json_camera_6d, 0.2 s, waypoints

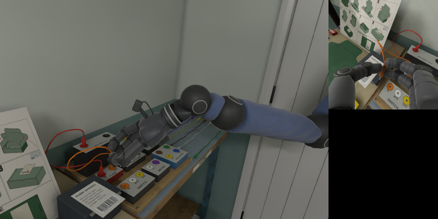R -139 122 585, -82 55 16, -4 -34 94, 3, tips 0 -13 157, 15 12 159, -15 12 160. Base. Camera 1304, 8 -94 -33
{"arm": {"position": [-0.139, 0.122, 0.585], "rotation": [-0.569, -0.764, -0.303, -0.045, -0.339, 0.940], "gripper": 0.003, "thumb": [0.000, -0.013, 0.157], "index": [0.015, 0.012, 0.159], "middle": [-0.015, 0.012, 0.160]}, "base": [0.000, 0.000, 0.000]}

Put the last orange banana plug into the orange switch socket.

{"arm": {"position": [-0.133, 0.182, 0.642], "rotation": [-0.433, -0.829, -0.353, -0.113, -0.339, 0.934], "gripper": 0.000, "thumb": [0.000, -0.007, 0.154], "index": [0.015, 0.008, 0.157], "middle": [-0.015, 0.005, 0.157]}, "base": [0.000, 0.000, 0.000]}
